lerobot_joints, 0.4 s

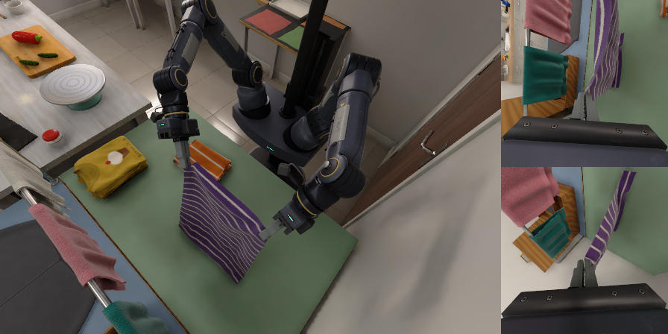R joints -7 31 23 76 1 37 90, 604 36 1179, 48 67 -57, -76 0 -64, 2. L joints -26 22 -52 70 -148 -59 52, 604 322 1180, 62 -24 -75, -77 0 -64, 2. Torso joints 497. Base. Camera 773 366 1747, -43 -29 -86, -65 75 7
{"right_j1.pos": -6.9, "right_j2.pos": 30.8, "right_j3.pos": 22.9, "right_j4.pos": 75.8, "right_j5.pos": 1.3, "right_j6.pos": 36.8, "right_j7.pos": 90.4, "right_grip.pos": 2, "left_j1.pos": -26.2, "left_j2.pos": 22.4, "left_j3.pos": -52.4, "left_j4.pos": 70.2, "left_j5.pos": -148.3, "left_j6.pos": -59.4, "left_j7.pos": 52.4, "left_grip.pos": 2, "t1.pos": 496.8, "forward.pos": 0.0, "left.pos": 0.0, "turn_left.pos": 0.0}

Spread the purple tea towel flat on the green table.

{"right_j1.pos": -5.8, "right_j2.pos": 26.0, "right_j3.pos": 23.1, "right_j4.pos": 87.0, "right_j5.pos": 4.0, "right_j6.pos": 35.6, "right_j7.pos": 93.8, "right_grip.pos": 0, "left_j1.pos": -38.9, "left_j2.pos": 20.7, "left_j3.pos": -68.0, "left_j4.pos": 80.5, "left_j5.pos": -148.4, "left_j6.pos": -61.9, "left_j7.pos": 50.0, "left_grip.pos": 4, "t1.pos": 496.1, "forward.pos": -0.1, "left.pos": -0.1, "turn_left.pos": 0.0}
